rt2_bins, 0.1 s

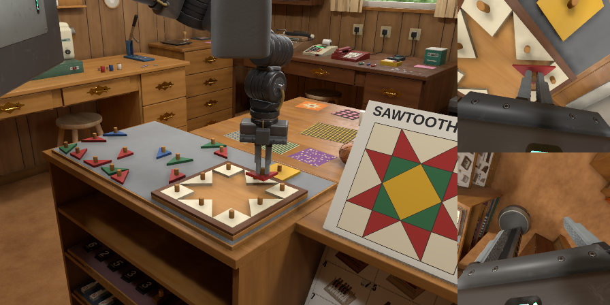R 425 -434 1302, 0 0 -100, 0 -100 0, 110. L 527 329 881, 0 0 -100, 98 -19 0, 10. Base. Camera 417 -657 1318, 3 93 -37, 100 -3 0

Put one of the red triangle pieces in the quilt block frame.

0 128 128 128 128 128 128 0 128 128 122 128 128 128 254 128 128 128
